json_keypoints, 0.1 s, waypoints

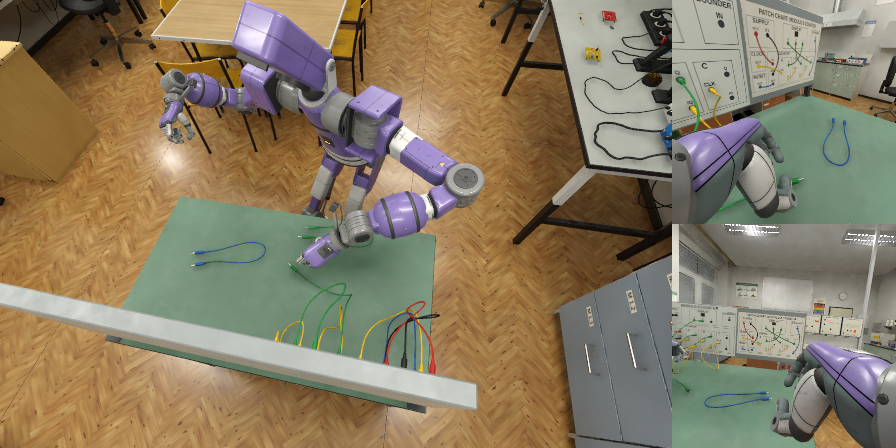R 378 -345 231, 22 62 -75, 88 20 42, 9, tips 18 30 106, 18 65 108, 6 43 74, -10 40 66. L 428 206 126, -5 -56 -83, -100 8 0, 10, tips 17 -30 106, 18 -65 108, 6 -43 74, -10 -40 66. Base. Camera 680 553 1018, -37 -32 -87, -59 80 -4
{"right": {"points": [351.6, -420.2, 321.5, 364.6, -348.2, 225.3, 390.5, -342.3, 237.7], "thumb": [17.6, 29.7, 106.2], "index": [17.7, 64.6, 107.6], "middle": [6.3, 43.3, 73.8], "ring": [-10.1, 40.5, 65.7]}, "left": {"points": [434.0, 273.4, 225.6, 413.7, 207.3, 126.4, 443.2, 204.9, 126.4], "thumb": [17.4, -29.5, 106.3], "index": [17.5, -64.7, 107.7], "middle": [6.0, -43.5, 73.8], "ring": [-10.4, -40.0, 65.8]}, "base": [0.0, 0.0, 0.000]}

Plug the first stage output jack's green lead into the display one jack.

{"right": {"points": [352.4, -419.5, 322.0, 365.1, -347.4, 225.9, 390.8, -341.5, 238.1], "thumb": [17.6, 29.9, 106.2], "index": [17.8, 64.7, 107.6], "middle": [6.3, 43.4, 74.0], "ring": [-10.2, 40.5, 65.8]}, "left": {"points": [448.4, 274.4, 200.2, 428.0, 208.2, 101.1, 457.5, 205.9, 100.9], "thumb": [17.5, -29.6, 106.0], "index": [17.5, -64.0, 107.6], "middle": [5.8, -43.6, 73.2], "ring": [-10.4, -40.3, 65.3]}, "base": [0.2, -0.6, 0.000]}
